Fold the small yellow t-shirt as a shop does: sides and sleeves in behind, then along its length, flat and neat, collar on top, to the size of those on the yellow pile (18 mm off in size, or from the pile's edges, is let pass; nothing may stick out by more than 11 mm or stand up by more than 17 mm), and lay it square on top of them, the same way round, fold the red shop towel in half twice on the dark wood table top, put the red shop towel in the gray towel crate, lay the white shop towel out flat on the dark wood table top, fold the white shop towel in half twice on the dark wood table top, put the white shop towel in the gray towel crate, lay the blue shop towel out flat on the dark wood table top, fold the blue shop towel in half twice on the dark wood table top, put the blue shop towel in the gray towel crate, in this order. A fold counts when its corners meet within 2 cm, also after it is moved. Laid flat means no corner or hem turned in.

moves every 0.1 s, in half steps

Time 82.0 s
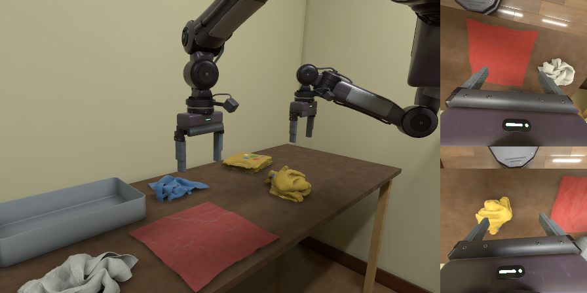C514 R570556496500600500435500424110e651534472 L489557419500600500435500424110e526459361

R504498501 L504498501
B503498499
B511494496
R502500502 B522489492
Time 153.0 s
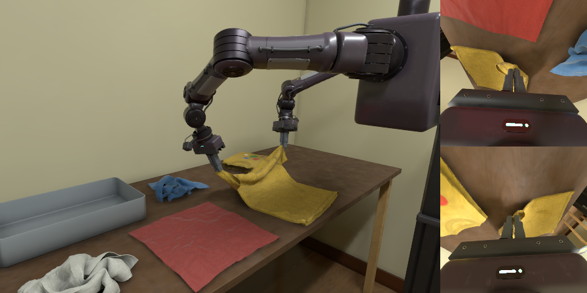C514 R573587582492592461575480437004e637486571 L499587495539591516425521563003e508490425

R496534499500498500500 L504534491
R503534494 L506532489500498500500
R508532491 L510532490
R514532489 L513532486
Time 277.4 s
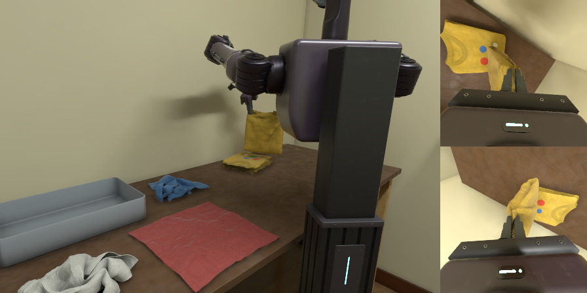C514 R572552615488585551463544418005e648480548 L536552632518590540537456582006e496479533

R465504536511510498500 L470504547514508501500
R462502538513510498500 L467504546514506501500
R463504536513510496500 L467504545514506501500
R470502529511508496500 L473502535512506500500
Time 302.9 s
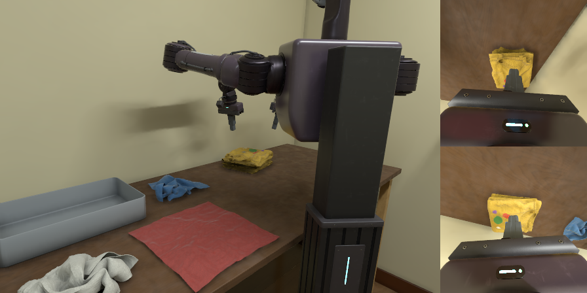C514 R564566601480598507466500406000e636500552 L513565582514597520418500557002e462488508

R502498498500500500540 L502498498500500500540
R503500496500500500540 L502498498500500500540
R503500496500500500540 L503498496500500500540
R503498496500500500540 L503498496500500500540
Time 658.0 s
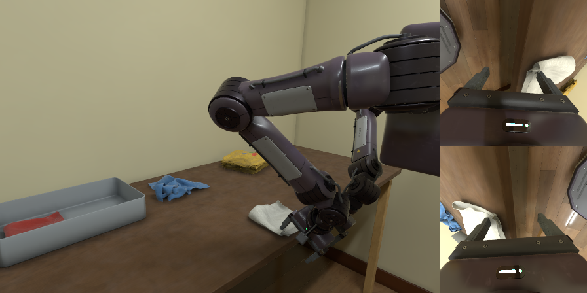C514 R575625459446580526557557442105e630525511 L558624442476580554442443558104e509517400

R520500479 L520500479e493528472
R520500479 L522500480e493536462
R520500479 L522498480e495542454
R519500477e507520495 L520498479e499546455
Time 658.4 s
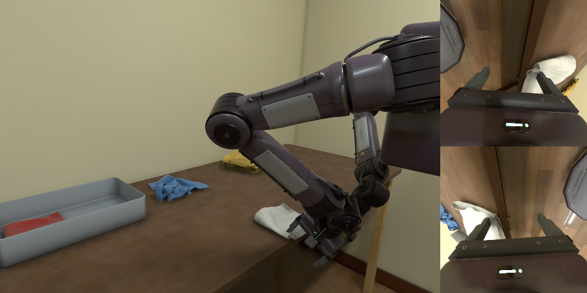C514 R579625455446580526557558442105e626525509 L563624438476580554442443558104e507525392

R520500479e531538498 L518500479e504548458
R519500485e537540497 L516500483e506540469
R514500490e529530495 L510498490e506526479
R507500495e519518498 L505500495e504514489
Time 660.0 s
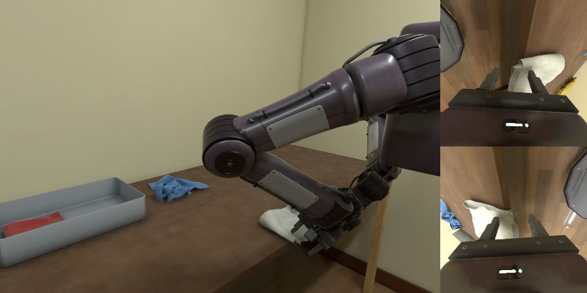C514 R579620455446580526557557441065e643532511 L562620439476580554442443559064e506533374

R489486512 L488486510
R494490509 L491490506
L497494504
hold
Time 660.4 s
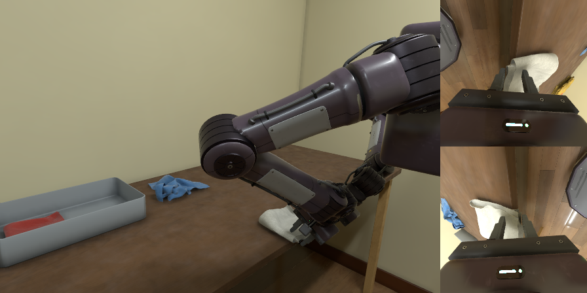C514 R576617458446580526557557441036e648532511 L559617441476580555443443558036e505532371

hold
hold
R502498500500500500464 L502500498500500500464
hold
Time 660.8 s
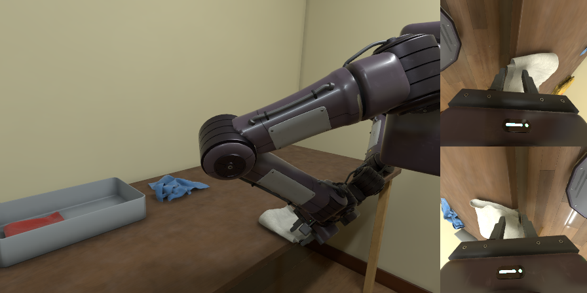C514 R576617458446580526557557441036e648532511 L559617442476580555443443559036e505532371

R502500498
L501498496
hold
hold
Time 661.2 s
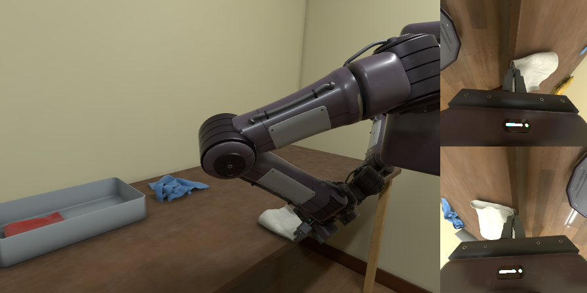C514 R576617458446580526557557441004e648532511 L559617442476580555442442558004e505532371

L503504496
hold
hold
hold
R502492498 L503492496
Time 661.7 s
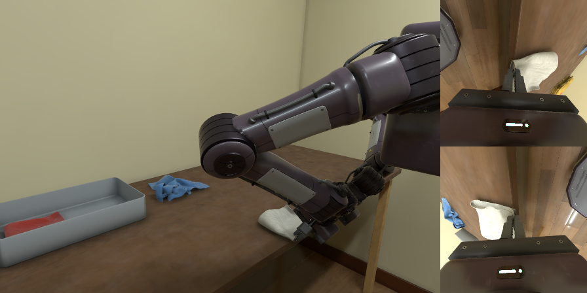C514 R576617458446580526557557441004e647532511 L559616442476580555443442558004e505532371

R502480498 L503480496
R504474499 L503474496
R504474499 L501476496
R502482498 L500484498
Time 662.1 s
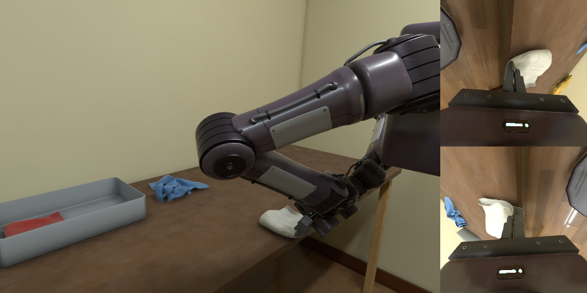C514 R576612458446580525557557441004e652531512 L559611441476580555442443559003e504531367

L500494498500500502500
R500500498502500502500
L502500500
hold
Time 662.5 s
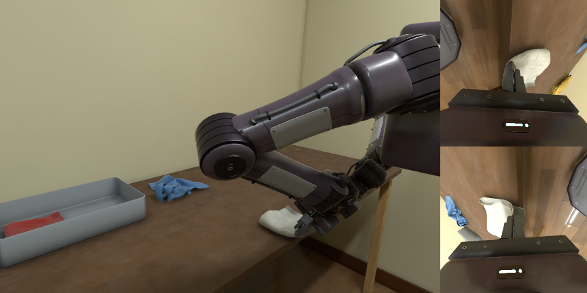C514 R576611458446580526557558442004e650530512 L559611442476580555443443559003e504531367

hold
R504498499
hold
hold
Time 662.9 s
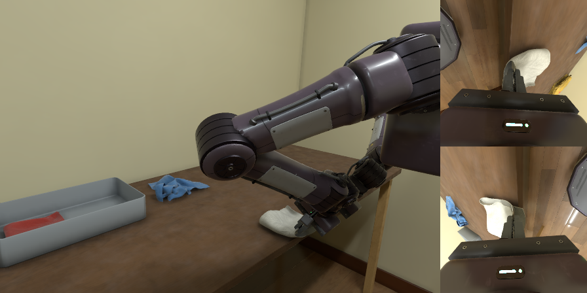C514 R576611458446580526557558442004e650530512 L559611442476580555443443559003e504531367

R502504498 L501502496
R502508498 L503508496
R503512496 L503512496
R503514494 L503512496
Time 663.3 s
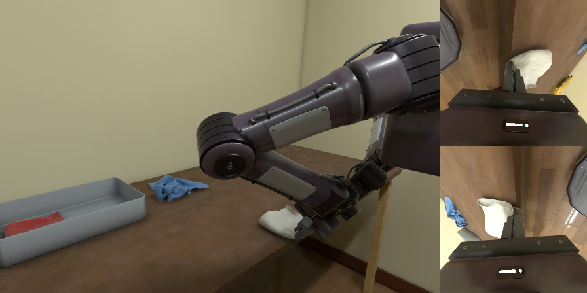C514 R576613458446580526557558442004e649530512 L559613441476580555443443559003e504531368

R503512494 L505512497
R505510495 L505512495
R508508491 L508508491
R510508490 L510506490
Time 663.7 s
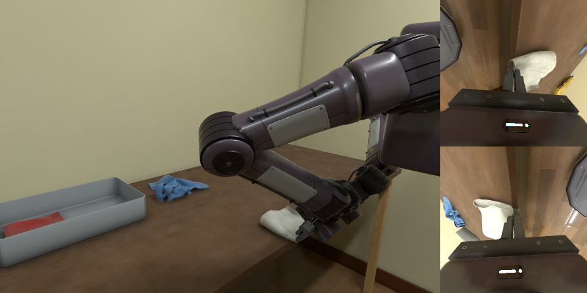C514 R577615456445580526557558442004e645530512 L561615440476580555443442558004e504531372

R510506490 L510506490
R509504494 L508504491
R507502497500500498500 L503502494
hold
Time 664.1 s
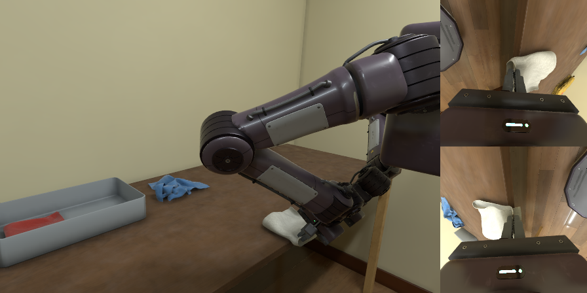C514 R579616455446580526557557442004e643530511 L561616439476580555443443559003e505531375

R502498498
hold
hold
R502498498500500502510 L503498496500500500510
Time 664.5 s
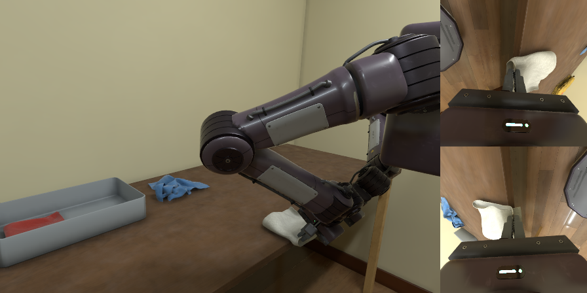C514 R579616455446580526557557442004e644531511 L562616439476580555443443559003e505531375

R503498496500500502527 L505496497500500500527
R503496494 L505496495
R505496495500500500540 L505496495500500500537
R507498493500500500531 L505500493
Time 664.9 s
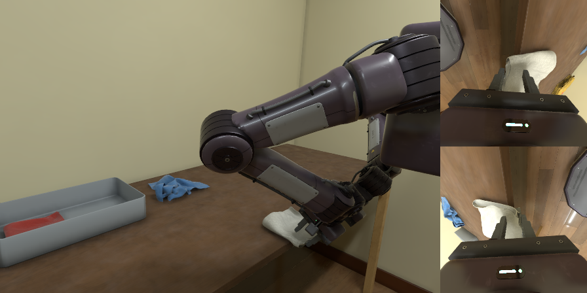C514 R579616455446580526557557441038e642530511 L562616438476580555443443559046e505530375

R507502493500500500535 L507502493500500500526
R507504493 L507504493
R510508492500500500524 L508508491500500500522
R510510490 L510510490
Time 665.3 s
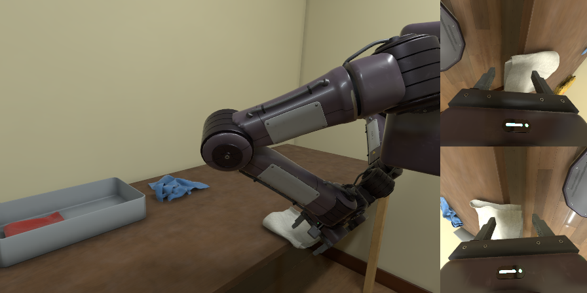C514 R581617453446580525557557441084e639530511 L564617437476580554443443559084e505530378

R510512490500500500512 L512510488500500500513
R508510491 L510510492
R507508495 L505508493
R505504497
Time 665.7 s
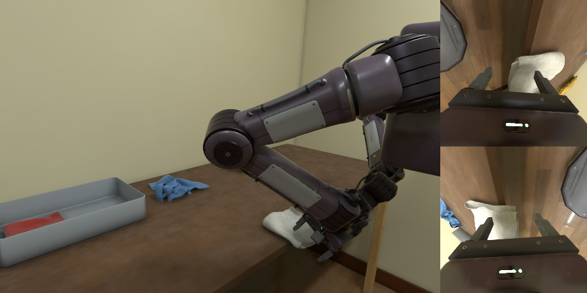C514 R582619452446580525557557441092e635530510 L565619435476580554443443559092e507531383

L503500496
L502500498
hold
hold
R496504499503500505503e508526489 L499504504506500503500e511524496
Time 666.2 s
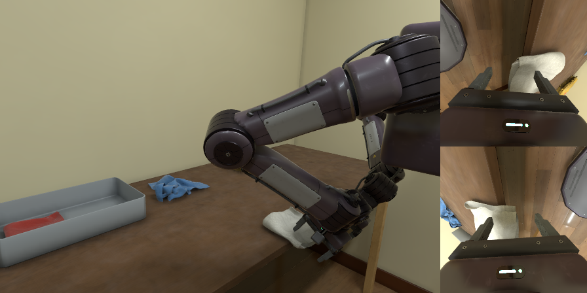C514 R582619452446580525557557441092e635530510 L565619436476580554443443559092e507531383

R491510506509500508505e513552476 L492510509509500508505e524550492
R489514516514500513500e504562468 L485512513512500512500e533556500
R482510521517500516506e497556465 L480510519515500515500e533550508
R479506524514500513500e508538477 L477506522514500513500e525534495
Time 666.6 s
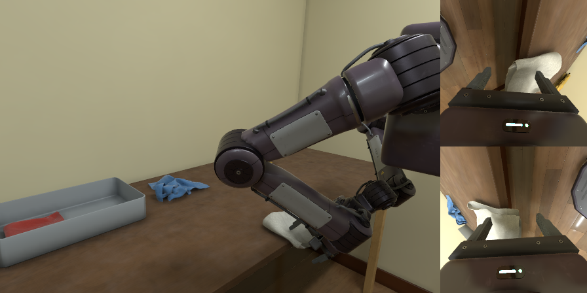C514 R579622455440573532552566447098e635542503 L562622439470573561448434553097e512542383

R477502524508500510500e526518493 L477502522508500510500e509520475
R477498524505500505500e538506505 L475498522505498505500e495506462
R480496521e545502509 L478496520e490500455
R484494517e541500508 L482496517e489496461
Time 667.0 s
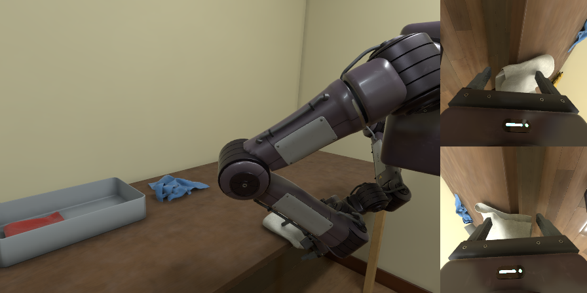C514 R573622461437569535550571450098e642544503 L556622444466569564450429550097e513544376

R489494512e529498506 L489496512e493496472
R495496505 L495496505e495498483
L500496500
R500498498
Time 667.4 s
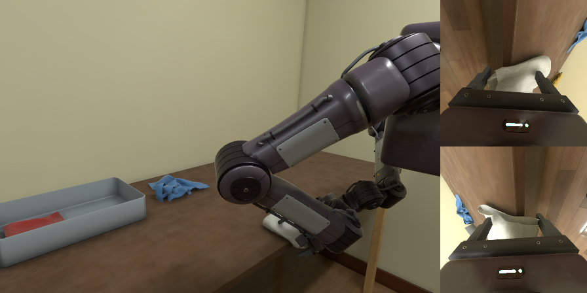C514 R572622462437569535550571450098e646544504 L555621446466569564450429550097e512544373

hold
hold
R503498496500500500495e507504497 L505498497500502500495
R505496493500500500490e511508496 L507496495500502500490e504506489
R508494491e511510494 L507494493e507512485
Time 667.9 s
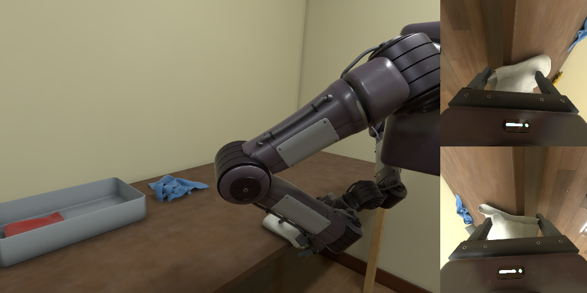C514 R572621462437569535550571450098e647545504 L555621446467569564451429551097e512544372

R508494491500500500485e511510494 L508494491500498500485e507510487
R507494493e513508494 L505494493e506508489
R507494495500500500492e513508494 L507494493500500500494e507508487
R507494495e511508494 L507494493500500500495e507508487
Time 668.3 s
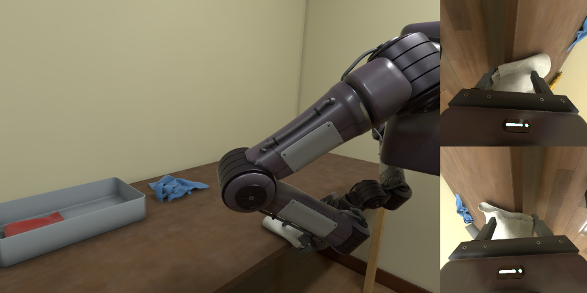C514 R573620461437569535550571449077e650547502 L556620444467569564450429550076e514546369

R507494493500500500495e511510494 L507494493500500500496e507510487
R507494493e512510492 L505494495e507508487
R505494493502500500495e512510492 L505494493500500500491e507508487
R505494493e512508492 L505492493e507508487
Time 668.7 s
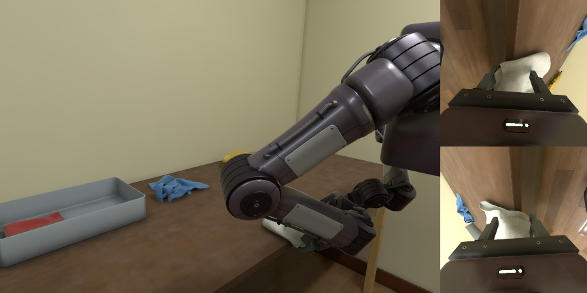C514 R575619460437569535550571450067e652549501 L557619443467569564450430551067e515548366

R505492493500500502495e511508494 L507494493500500500495e509510487
R507494493e513508494 L507494493e509510487
R507494493500500500486e514508492 L507492493502500500486e509508487
R505494493e514508492 L507492493e509508487
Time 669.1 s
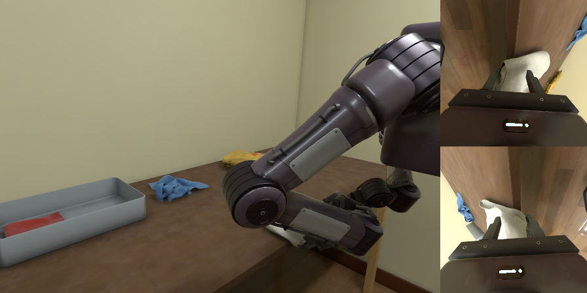C514 R576618458437569535550571450049e655551499 L559618442467569564450430550049e517551364

R505492493500500500485e514508492 L505494495500500500485e509508487
R507492493e514508492 L505494495e507508487
R505494495e512506492 L505494495e508506489
Re507504495 L505496495e505504493
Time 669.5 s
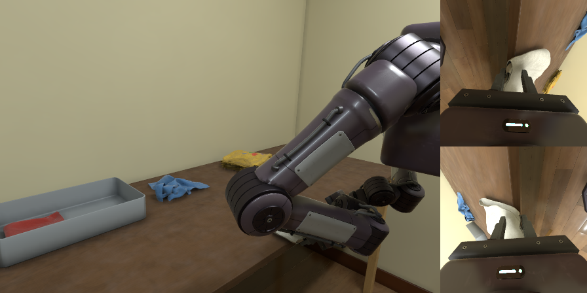C514 R577617457437569535550571449034e658553497 L560616441467569564450430550034e518552361

R502498498
hold
hold
hold
R500502500500500500497 L500502500500500502497
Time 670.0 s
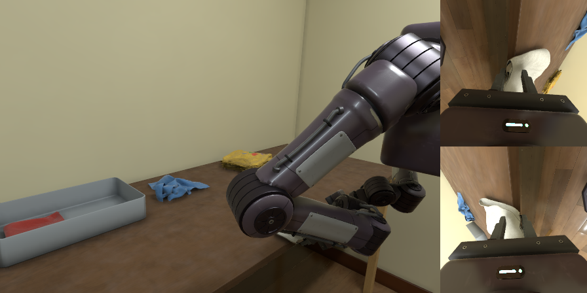C514 R577616457437569535550571449034e658553497 L560616441467569564450430550034e519553360

R498504502e511502496 L498504502e504502489
R497506504 L497506504
R500506502 L498506502
R498504502502500500497 L500506502
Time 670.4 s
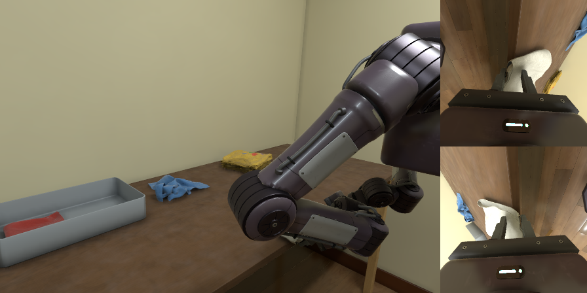C514 R576618458437569535550570449031e660553497 L559618442466569564451429551031e519553359

R498504502502500500494 L497506504500500500493
R498506502 L497504504
R498506502 L498504502
hold
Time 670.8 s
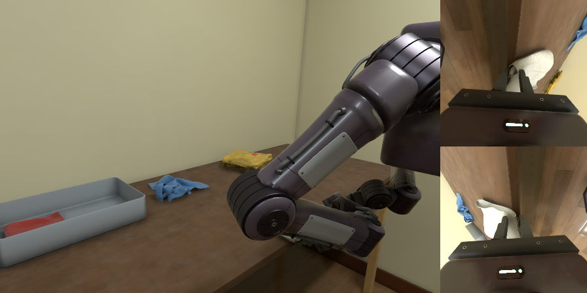C514 R575619459437569535550571450025e659553496 L558619442466569564450429551024e519553359

hold
hold
R502498498500500500493 L503496496500500500494
R505494497500500500490 L505494497500500500490
R505492495500500500490 L505494495
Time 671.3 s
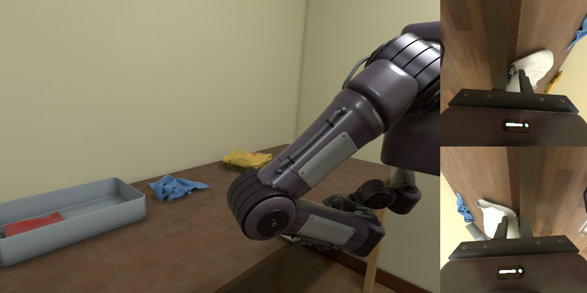C514 R575619459437569535550571450025e659553496 L558619442466569564451429551024e519553359

R505492495 L507492495502500500490
R505492495500500500493 L505492495502500500493
R505494495 L505492495
hold
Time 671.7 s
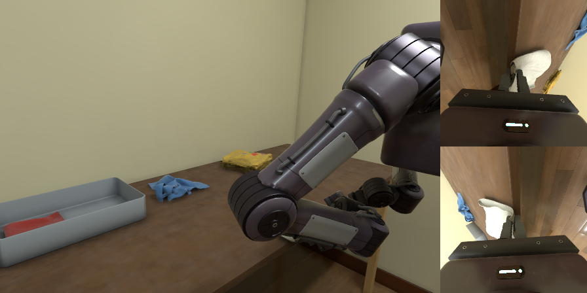C514 R576617458437569535550571450007e659554496 L559617441466569564451429550014e519553359

R501498496
hold
R502498498
hold
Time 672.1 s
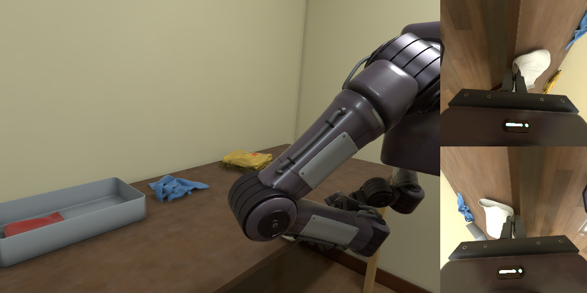C514 R576617458437569535550571450007e659554496 L559617441466569564451429550006e519553359

hold
L502500498
hold
L502500498498500500505
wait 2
R500498498500500500495 L502500498500500500495
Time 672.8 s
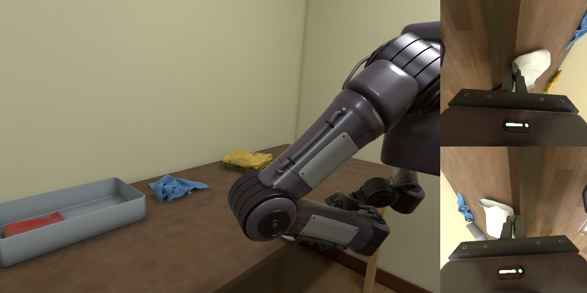C514 R576617458437569535550571450007e659554496 L559617441466569564451429551011e519553359

hold
hold
hold
hold
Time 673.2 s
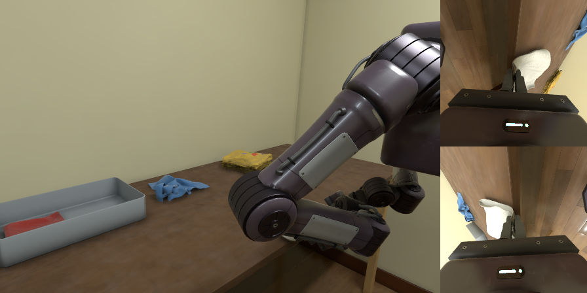C514 R576617458437569535549571450005e659554496 L559617441466569564451429550005e520553359

hold
R502502498
hold
hold
R502498500496500497500 L500498498496500497500
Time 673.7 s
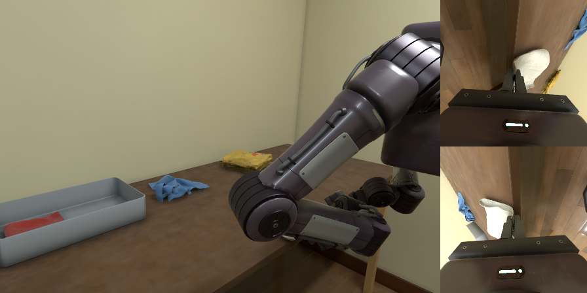C514 R576617458437569535549571450005e659554496 L559617441466569564451429550005e520553359

R500492500495500495500 L500494500495500495500
R498486502493500493500 L500488500493500493500
R497482504491500492500 L498482502492500490500
R498480502491500492500 L497478504492502490500
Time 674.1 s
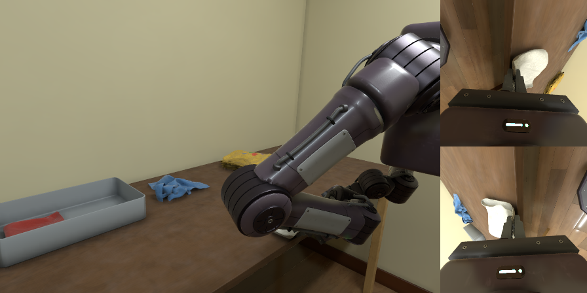C514 R575614459441574531553565446004e662551499 L558614442470574560447435554004e517550357

R498478502491500492500 L497478504491500492500
R498480502493500495500 L498482502493500495500
R500486502495500495500 L500486500495500495500
R502492500 L502492498
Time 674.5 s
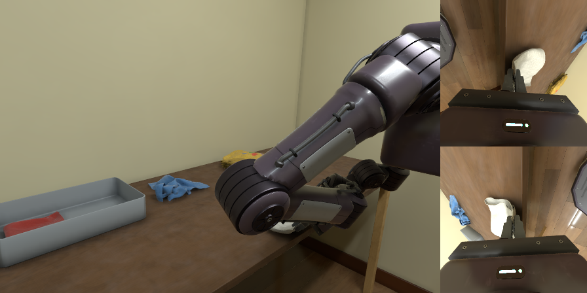C514 R575611459444578528556560443004e667547500 L558610443473578557444440557004e515546352

hold
hold
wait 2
Le490488510
Le477474526
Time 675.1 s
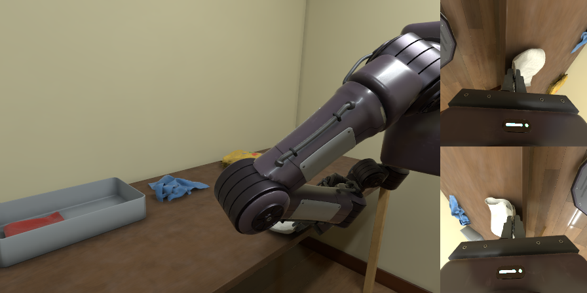C514 R575610459444578528556560443004e668547500 L558610443474578557444440557004e514545352

Le471468535
Le473468535
Le475466534
Le477464534
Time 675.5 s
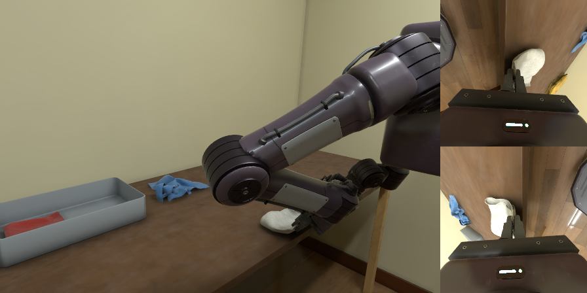C514 R575610459444578528556560443004e668547500 L558610443473578557444440557004e508538361

Le481466533
Le484468530
Le486468528
Le488468528
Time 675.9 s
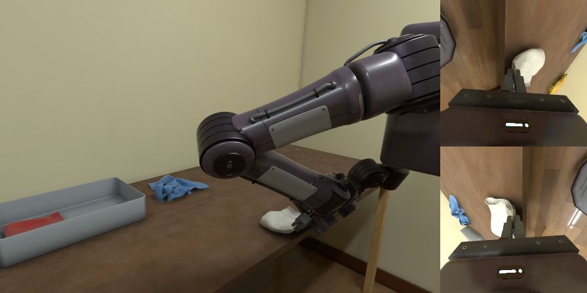C514 R575610459444578528556560443004e668547501 L558610443473578557444440557004e504530370

Le491470527
Le493474525
Le495474526
Le497476526
